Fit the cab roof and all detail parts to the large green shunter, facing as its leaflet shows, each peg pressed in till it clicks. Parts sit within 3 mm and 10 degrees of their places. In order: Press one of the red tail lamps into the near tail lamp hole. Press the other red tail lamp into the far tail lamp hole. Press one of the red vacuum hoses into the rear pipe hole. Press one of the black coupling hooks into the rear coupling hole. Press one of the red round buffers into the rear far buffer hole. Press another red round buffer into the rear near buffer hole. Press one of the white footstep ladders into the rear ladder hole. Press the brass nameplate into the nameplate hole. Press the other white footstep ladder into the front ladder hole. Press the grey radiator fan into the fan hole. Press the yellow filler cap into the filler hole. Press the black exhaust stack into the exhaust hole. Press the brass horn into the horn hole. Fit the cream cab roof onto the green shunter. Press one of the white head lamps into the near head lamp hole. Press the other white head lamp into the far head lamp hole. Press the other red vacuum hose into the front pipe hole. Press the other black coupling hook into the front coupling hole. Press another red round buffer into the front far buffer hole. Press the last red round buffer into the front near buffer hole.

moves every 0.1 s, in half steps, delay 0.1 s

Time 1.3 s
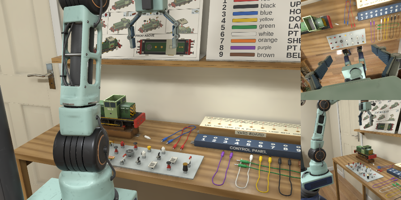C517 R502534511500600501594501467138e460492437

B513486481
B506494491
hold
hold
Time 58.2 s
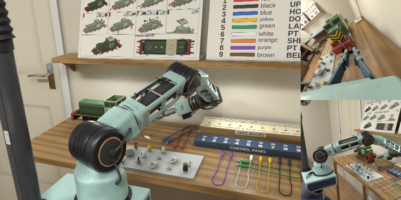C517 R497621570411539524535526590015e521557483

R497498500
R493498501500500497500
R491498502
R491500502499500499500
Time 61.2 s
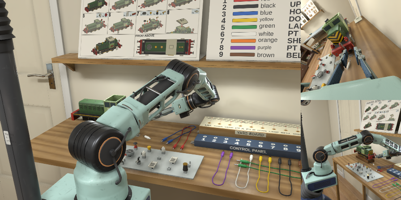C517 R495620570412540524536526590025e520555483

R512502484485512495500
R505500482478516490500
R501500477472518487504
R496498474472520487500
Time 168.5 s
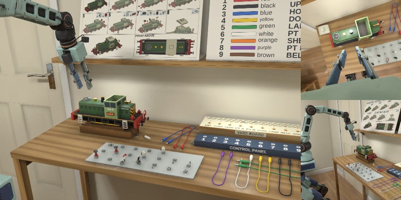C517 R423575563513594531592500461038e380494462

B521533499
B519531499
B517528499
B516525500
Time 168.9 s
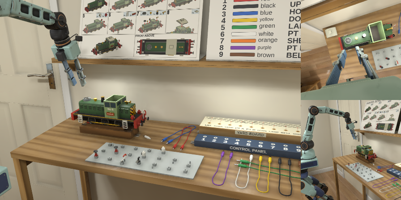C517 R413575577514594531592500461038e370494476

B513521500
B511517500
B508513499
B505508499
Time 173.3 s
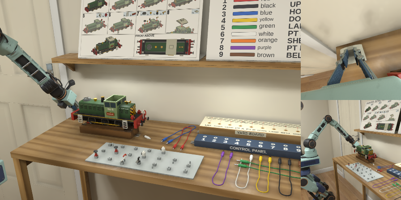C517 R398629633528570566592500460021e345518536

R500496500
R500490500
R500480500
R500476500
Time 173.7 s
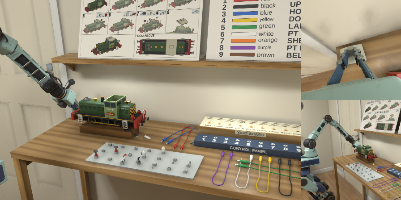C517 R398627633528570566592500460021e346517534

R501482499
hold
hold
hold
R499490499500510500500
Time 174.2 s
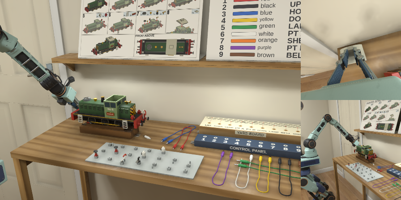C517 R398625633528570566592500460021e347516533

R497482497500520500500
R495480494500528500500
R495484491500534500500
R495492489501536499500
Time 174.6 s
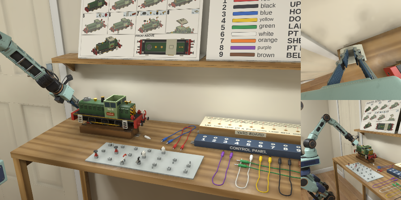C517 R397622632535570562586501449021e339515533

R492498488501538499500
R492500488501538499500
R491502487500538497500e436534513
R492506486499538499500e450536514
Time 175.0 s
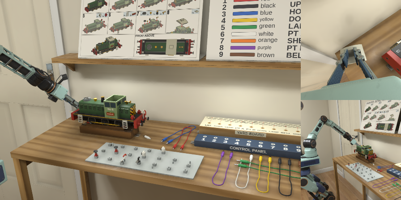C517 R396622629551570550569502427021e322521536

R493510487500538500500e457538516
R491512487500536500500
R492510486500536500500
R493512487500538500500
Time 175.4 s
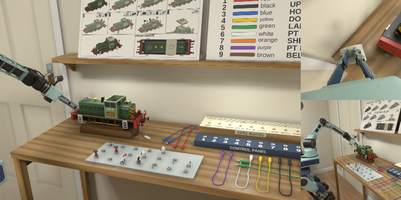C517 R394623626562570534546502411021e312528539

R495516489499536499500
R493520490499530499500
R495520491500524500500
R499518496500518500500
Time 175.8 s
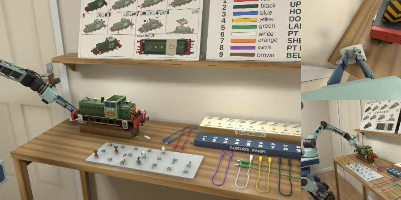C517 R392627624569570516522501402021e309537543

R500514497500512500500
R500508497500506500500
hold
hold
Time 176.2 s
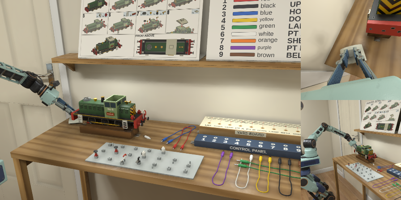C517 R392630623570570509512501401021e309542546

R500502500500500500517
hold
hold
hold
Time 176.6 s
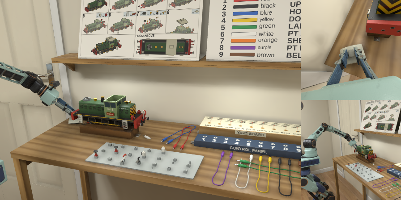C517 R392630623570571509511501401038e309542546

R500496500
R501486501
R501476501500498500500
R501474501497492503500
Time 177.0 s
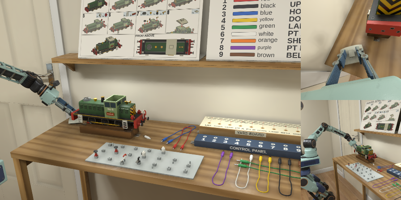C517 R392629623570570509512501401038e309541545

R500480500494482503500
R500486500493474504500
R500490500493468504506
R504494499491466505500
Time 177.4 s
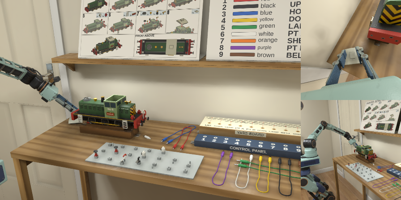C517 R392624623567572515524498403038e311535542

R501498499493464507500
R501500499493464507500
R501500499493464507500
R501500499493464507500
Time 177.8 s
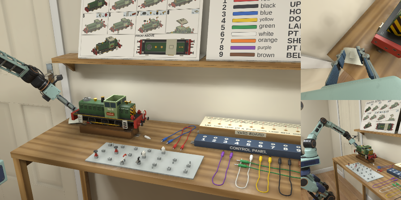C517 R393624623559576528548494413044e317525537

R503498497493464507500
R500500497493466507500
R501500499493466507500
R501500499493464507500
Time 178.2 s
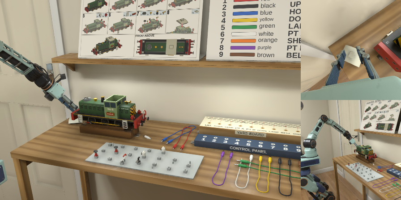C517 R393623623547580538570492429044e329516533

R503500497493464507500
R501500499493464507500
R500500497493464507500
R501500499493464507500
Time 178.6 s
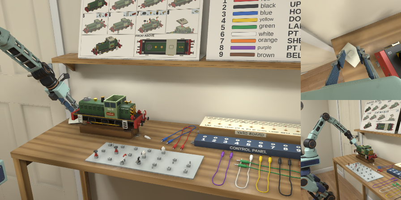C517 R393623622533584544587492451044e345511528

R501500499493464507500
R501500499493464507500
R500500497494464508500
R501502499494464508500
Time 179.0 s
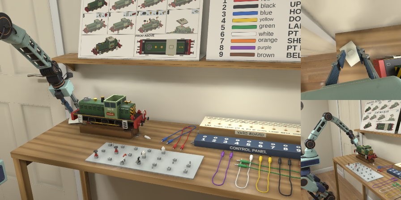C517 R394623622517587546597493476044e364510522

R503502497494464508500
R501506499494470508500
R499510499496476507500
R497512500497482506500
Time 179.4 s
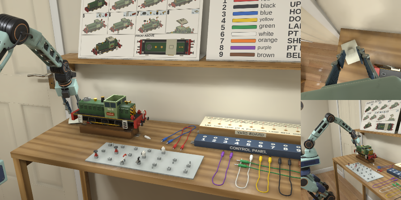C517 R394624621500590543600498504044e382516518

R500510500499488501500
R501506499499494501500
hold
R500500500
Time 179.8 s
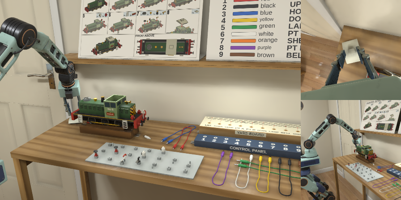C517 R394626621495591542599500511044e384518518

hold
hold
hold
R501510499
R501518499499500499500
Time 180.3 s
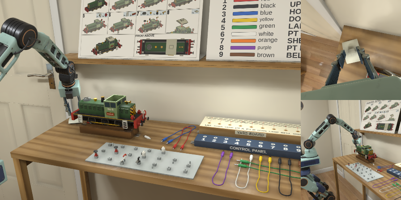C517 R394626621495591542599500511044e385518518

R501520499
R500512500
hold
hold
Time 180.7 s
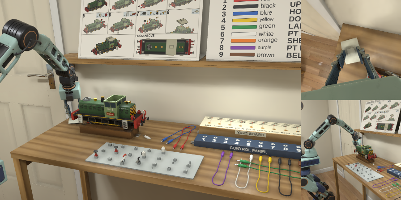C517 R394629621495591541599500511044e385519519

R500500500500500500460
R500500500500500500460
R500500500500500500460
R500500500500500500464
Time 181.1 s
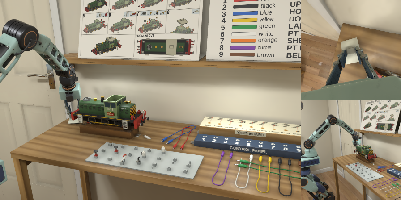C517 R394629621496591541599500511030e385519519

hold
hold
hold
R500494500
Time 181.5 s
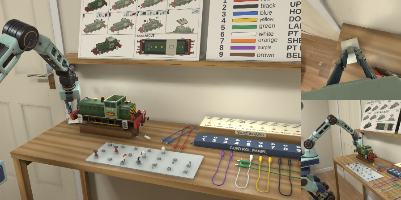C517 R394629621495591541599500511027e385519519

R500488500
R500480500
R500478500
R500484500
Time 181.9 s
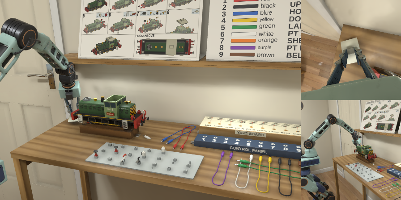C517 R394626621496591541599500511027e384518518

hold
hold
hold
R510482502508504500500
R524462502517510498500
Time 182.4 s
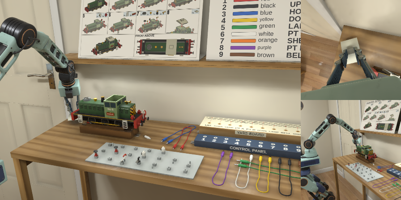C517 R394625621496591542599500511027e384517516

R541444500524516497500
R552436497527520497500
R565432488527520499500
R573428478527520499500
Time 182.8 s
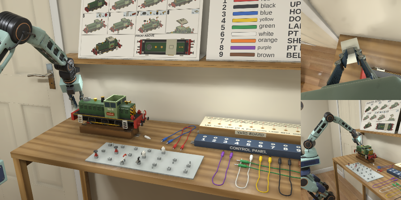C517 R402614621503583556600497500027e383511509

R575430468521520499500
R571432458517520501500
R568436453510518502500
R571436447503518503500
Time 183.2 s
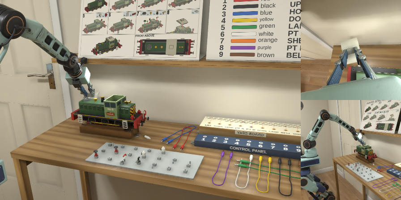C517 R418599614512573567599498485027e385506495

R568440444497514506500
R566444438493512507500
R566452430486512508500
R563462424481510506500
